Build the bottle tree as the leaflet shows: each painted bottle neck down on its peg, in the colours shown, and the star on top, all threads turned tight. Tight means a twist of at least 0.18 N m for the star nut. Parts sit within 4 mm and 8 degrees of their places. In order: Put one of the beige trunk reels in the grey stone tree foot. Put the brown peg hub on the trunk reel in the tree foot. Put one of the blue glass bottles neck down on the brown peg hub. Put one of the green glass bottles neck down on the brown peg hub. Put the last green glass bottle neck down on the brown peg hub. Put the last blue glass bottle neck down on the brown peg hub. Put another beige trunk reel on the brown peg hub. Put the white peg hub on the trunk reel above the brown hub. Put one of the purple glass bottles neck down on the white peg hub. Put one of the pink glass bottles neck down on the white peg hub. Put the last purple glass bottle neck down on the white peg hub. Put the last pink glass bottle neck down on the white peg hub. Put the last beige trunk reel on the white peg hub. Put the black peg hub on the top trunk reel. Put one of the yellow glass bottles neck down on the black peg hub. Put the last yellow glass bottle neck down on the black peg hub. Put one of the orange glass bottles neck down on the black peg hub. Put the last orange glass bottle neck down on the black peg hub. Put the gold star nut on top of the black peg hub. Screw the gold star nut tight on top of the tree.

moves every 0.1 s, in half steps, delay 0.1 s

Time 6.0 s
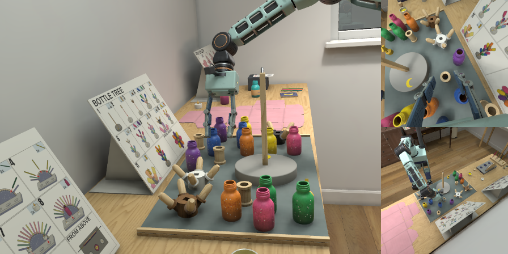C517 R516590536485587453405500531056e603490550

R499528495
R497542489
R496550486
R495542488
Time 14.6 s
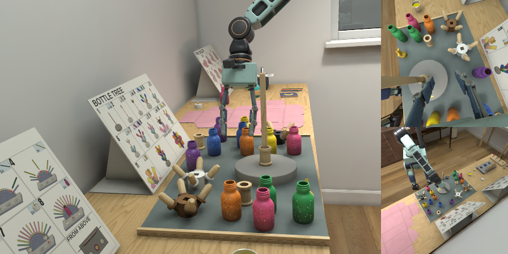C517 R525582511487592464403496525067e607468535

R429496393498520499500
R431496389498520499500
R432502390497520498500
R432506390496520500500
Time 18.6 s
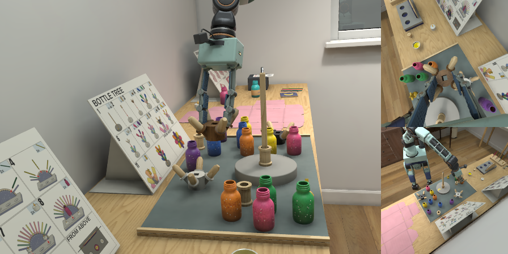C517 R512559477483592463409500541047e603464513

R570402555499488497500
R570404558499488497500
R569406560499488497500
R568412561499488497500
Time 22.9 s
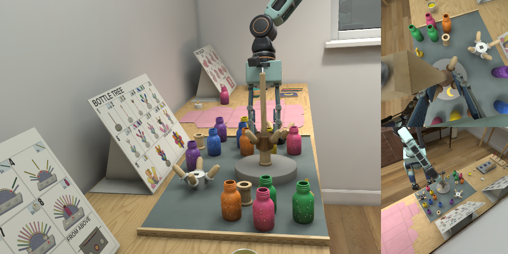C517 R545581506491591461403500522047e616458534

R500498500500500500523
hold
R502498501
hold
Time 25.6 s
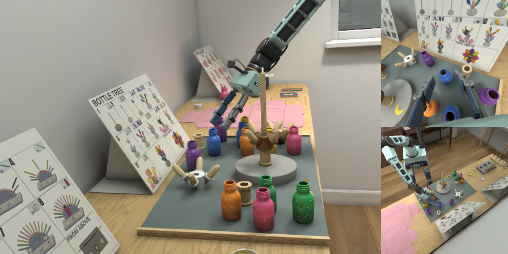C517 R519587554438571468454500589059e626477566

hold
hold
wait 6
R495510497
R490522494
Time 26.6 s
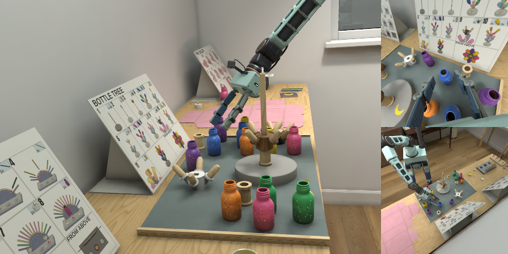C517 R519588554438571468454500589059e626477566

R485540491
R480552491499502502500
R481554489
R483546490
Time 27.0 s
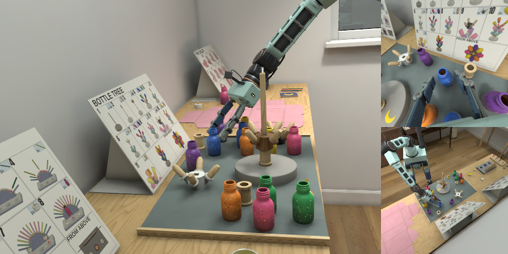C517 R516597552437571468454500589059e622485568

R488532493
R492522498500500500474
R496512500
hold
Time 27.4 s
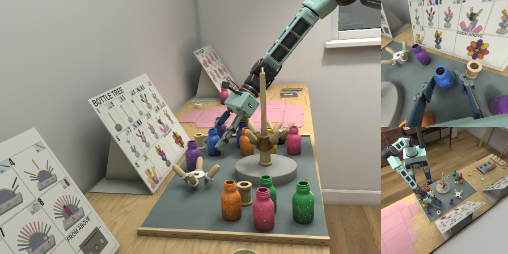C517 R513603551437571467454501589056e619492569

R500500500
hold
hold
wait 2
R500486500
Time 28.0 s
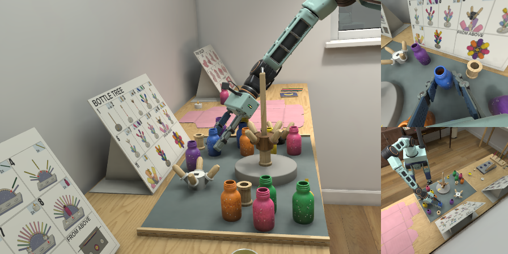C517 R513604551437571467454500589043e619493569

R499470497504498500500
R501458491517494494500
R504458481532490489500
R504470474544486484500
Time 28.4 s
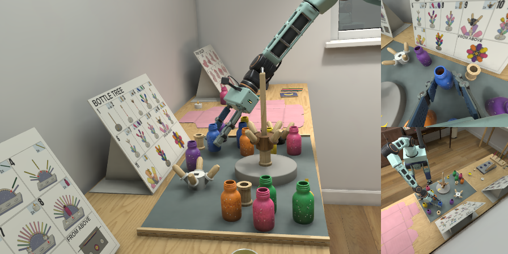C517 R513598550439573470452496588043e618486565

R503488472551482481500
R499494474552480479500
R500496477547482479500
R502498478545482478500
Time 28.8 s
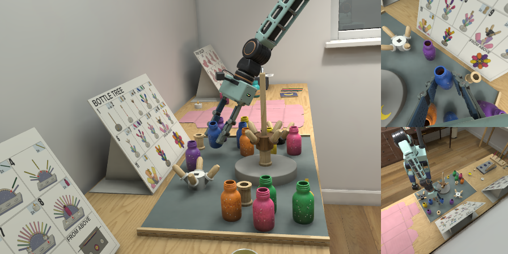C517 R514595545452587491440474575043e607470538

R501500475545482475500
R500502472549478473500
R502506469553474469500e467552327
R504512465557472462500e473578333
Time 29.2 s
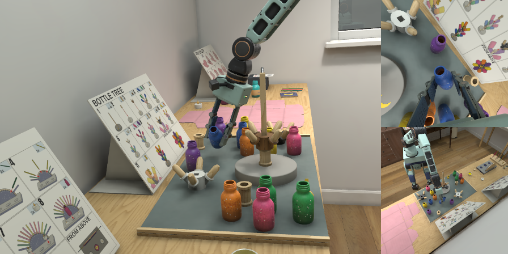C517 R515595540468593515424465555043e598470505

R502514462559472456500e479602351
R504516463558472453500
R506522462557470450500
R508532467550474455500
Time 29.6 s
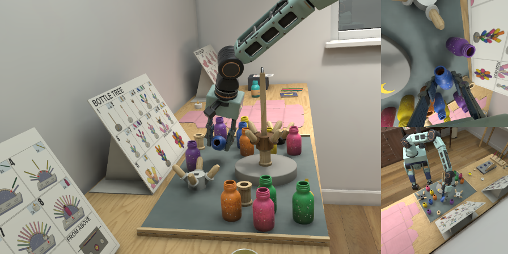C517 R515597533491587548406477524043e593490475

R506540474538480462500
R504540486523490477500
R501534494508496491500
R502518501501498498500
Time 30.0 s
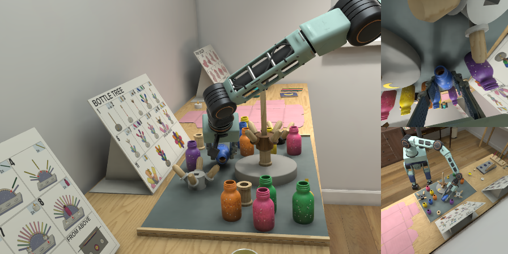C517 R516604527504571571400500506043e590514468

R500506500
hold
hold
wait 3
R500502500500500500510
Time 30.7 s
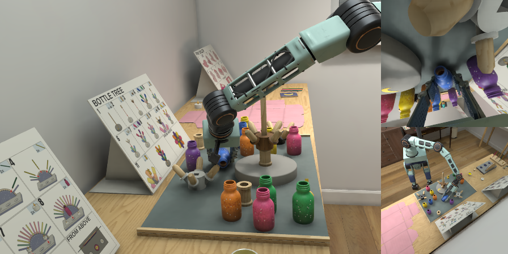C517 R516606527504570571400500505043e590516468

R500500500497500501500
R500500500493500500500
R501498503484500500500
R501498503469500501500
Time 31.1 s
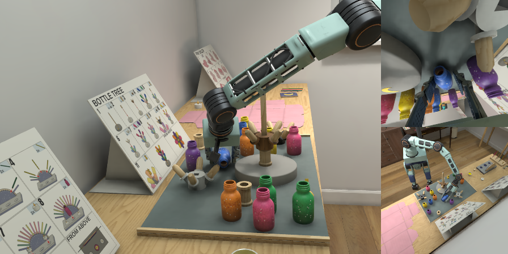C517 R516606527504573568400501505053e590514468

R501498503455502501500
R501496503445500502500
R501496505440500504500
R500496504437500505500e498438617
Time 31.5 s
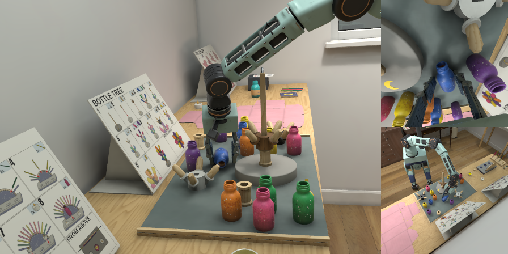C517 R517606528503592539400501505053e588499480

R499498506435500504500
R499498506435500504500
R499498506435500504500
R500498504440500504500
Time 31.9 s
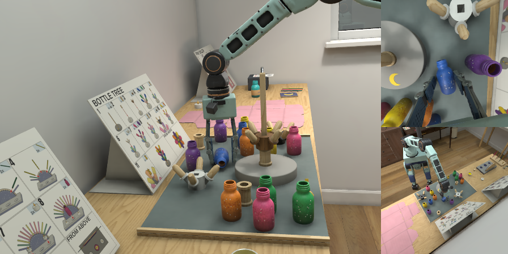C517 R517606529500600494400501505053e588490507

R500500504447500503500
R501502503461500503500
R501502503474500501479
R500502500
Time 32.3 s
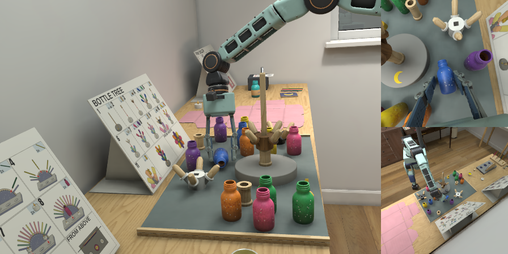C517 R517606529498592462400500505053e590498529

R500504500496500500500
hold
R501500498
R501488498
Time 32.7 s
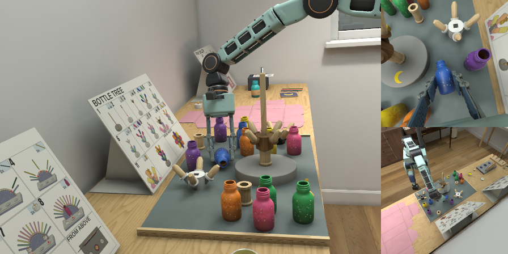C517 R517606529498591458400500505043e590501532

R500468496503498502500
R500438484514486511500
R499416467526474520500
R499414451538462527500
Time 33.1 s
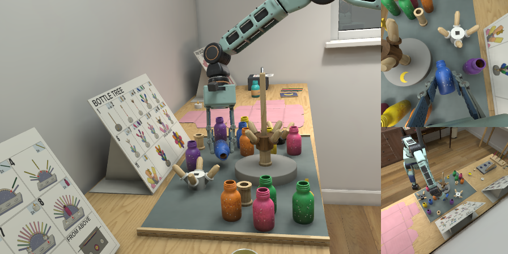C517 R517597527496593464400494498043e592492529

R498420441548450528500e538382392
R498426436555444525500
R496430435558444523500
R497436433561444519500
